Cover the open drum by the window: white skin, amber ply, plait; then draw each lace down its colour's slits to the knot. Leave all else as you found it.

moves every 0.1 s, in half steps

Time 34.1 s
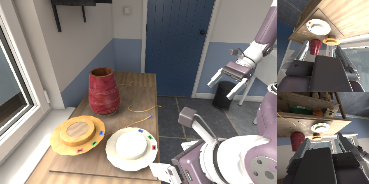C532 R588585387438574475536498407094e628475387 L522584307463575555417499444094e563475275

hold
B501498501
B505491505
R501500501 B510483511
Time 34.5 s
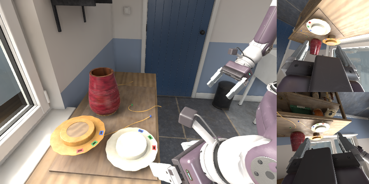C532 R587585388438574474537499407094e628475388 L522584307462574555417500444094e563475276

B514475517
R499502510 B519467522
L500498506 B523460526
B527454529
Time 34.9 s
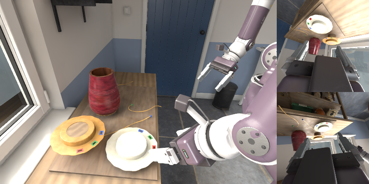C532 R582585401440574471542498409094e622475404 L522584317459575552421499439094e564475288

B530449532
B532445535
B534443537
B535442538
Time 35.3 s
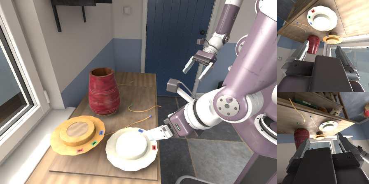C532 R569585426444574464553498415094e610475430 L519584335453575547429499430094e565475309

B535441538
B534442538
L500500500 B533445536
B530449534
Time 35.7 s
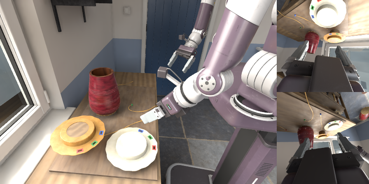C532 R553585448448574457562498422094e594475457 L514584352448575541437499422094e563475331

B527453531
B524458527
B521465522
B516473518
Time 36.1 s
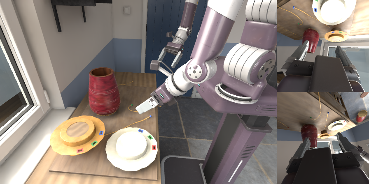C532 R543585461452574454568498426094e580475475 L510584363445575537443499418094e560475347

B511480513
B506488507
hold
hold
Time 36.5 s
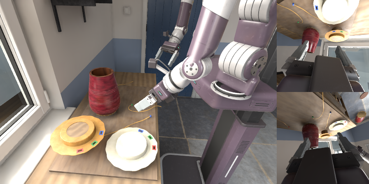C532 R539585465453574452569498428094e576475480 L509584366444575536445499417094e559475352

hold
hold
hold
R490498502507490507500 L502496507497508489460
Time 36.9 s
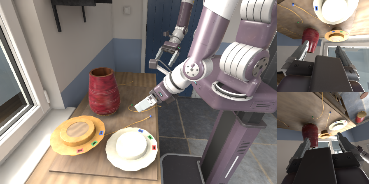C532 R539585465453574453570499429094e576475480 L509584366445575537444500417094e559475352

R482494502515478513500 L503492508493518475460
R473490503521468519500 L505488510491524465460e495478517
R466488502524460524500e499498489 L503484508488528460460e490480518
R463488502527456527500 L505484507485532457468
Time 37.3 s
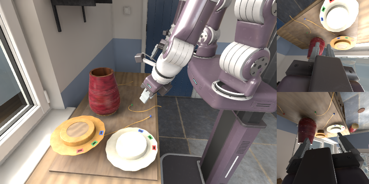C532 R532583465454575453584521451094e575475477 L510581368475589538431510429022e558470355

R463488502527456527500 L507488504484534456500
R463488502527456527500e488496492 L515504492478538459500e476502508
R465486503528456528500e487496496 L523520478474542469500e461522513
R465486503528458528500 L531546463474546482500e455524508
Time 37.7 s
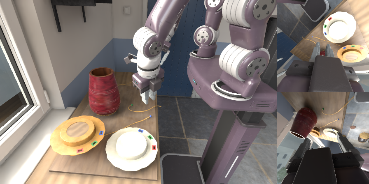C532 R524581466454576453588546488094e573474475 L513584366509597523417520449022e550472358

R463486502527458527500 L536570451473550497500e453526501
R465488500527456527500 L538586443475550510500e457530494
R465488503527456527500 L534590439477550520500e460534485
R465488503527456527500 L522580442482550529500
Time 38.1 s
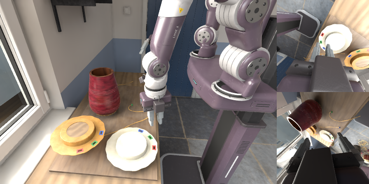C532 R515578466454576454574561527094e571475473 L519603353505600503402505481022e540479356

R465488500527456527500 L510566450488548535500
R466486502526456528500 L495546461492544539500
R465486503526458528500 L481530470498540541500
R465486503527458527500 L472516477504536544500
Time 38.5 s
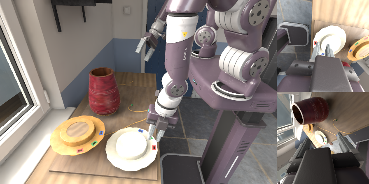C532 R507576467454576454546565561094e569476473 L516612345476597501404477513022e535486347

R463488502527458527500 L470508486508534548500
R463488502526456528500 L478508491512532549500
R463486502526456528500 L491514495517530550500
R463486502528456528500 L508520500521528551500
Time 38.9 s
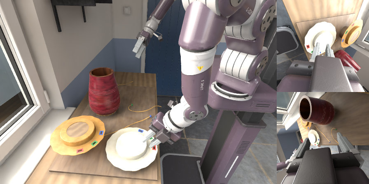C532 R498573467454576454508555583094e566478473 L512615343447582520423443530022e535497329

R465486500528458528500 L526526504524526551500
R466486502526458528500 L541530508525524550500
R465486503526456528500 L553532510528522550500
R465486503527456530500 L559534513529520548500
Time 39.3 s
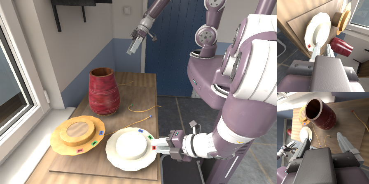C532 R490570467453576454469535588094e563480473 L521623345428552545455415527022e551524300

R463486505527458530500 L559534513529520545500
R463486505526458528500e492504500 L549528512523518537500e589606473
R463488505526460528500e480506504 L536520511517514526500
R469492504520466523500 L522510509511510515500
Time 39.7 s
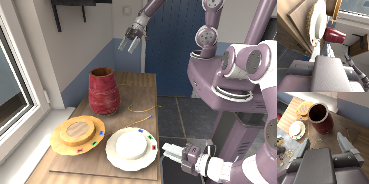C532 R482568468452575454438508578094e560482473 L531629346424525560480403515022e571548291

R478492504515476516500
R487494502509486511500
hold
hold
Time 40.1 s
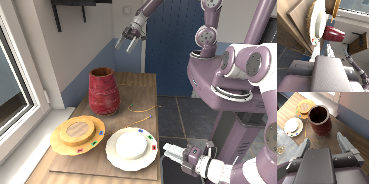C532 R479567468452574454430500572094e558483473 L531629346425524561481403515022e572550291

hold
hold
hold
R503498503 L503498503
L503496503
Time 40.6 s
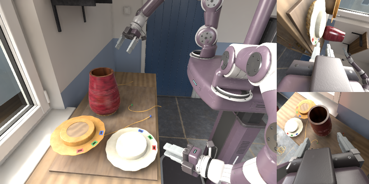C532 R480567468452574454431500572094e558482473 L531629347425524561481403515022e572550291

hold
hold
L493520502502492504500
L486542501505484510500
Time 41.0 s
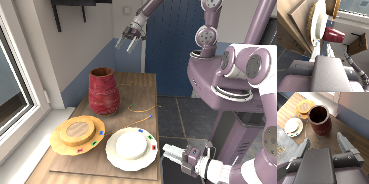C532 R480567468452574454431500572094e558482473 L530631347423523560482403514022e572553291

L483554501508478512500
L480558501508476512500
L476548505506480508500
R502500504 L474534511503486506500
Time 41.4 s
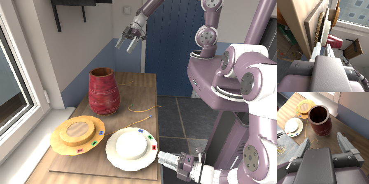C532 R480567468452574454431500572094e558482473 L525643347413511548490401505022e573571296

L471520514
L472510516
L472504516500498500500
L475502515
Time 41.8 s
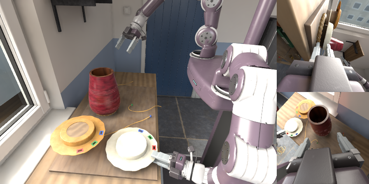C532 R480567468452574454431500572094e558482474 L519645350412511546491401505022e563576301

L486502509
hold
R503498500
L501498501500500500478
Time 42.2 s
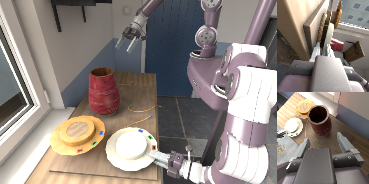C532 R480567468452574454431500572094e558482473 L517646351412511546491401505020e560576302

hold
L500498500
L500502500
hold
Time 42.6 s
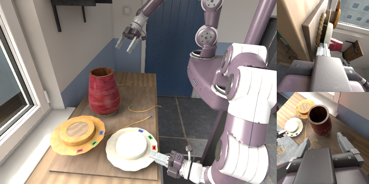C532 R480567468452574454431500572094e558482473 L517645351412509546492400504003e560576302

hold
L503476500502500504500
L506446503505502510500
L500422508506512508500
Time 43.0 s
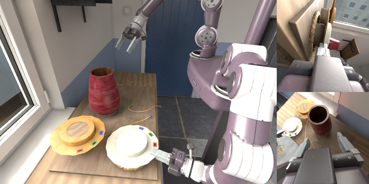C532 R480567468452574454431500572094e558482473 L518640351411504546496400502001e561574301

L495404514505526507500
L491390519503540506500
L488382522502548504500
L486378525501552501500
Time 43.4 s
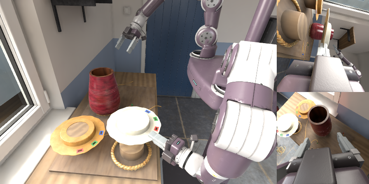C532 R480567468452574454431500572094e558482473 L515614355430501571499400501001e550551299

L483378525501552501500
L476380532501544501500
L467390543501534501500
L452404556503520503500
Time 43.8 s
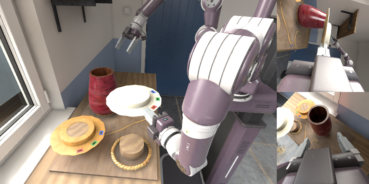C532 R480567468452574454431500572094e558482473 L509593362452502588499400501001e537524309

L438418568503508503500
L430436577501498501500
L425452583501492501500
L424470588501492501500
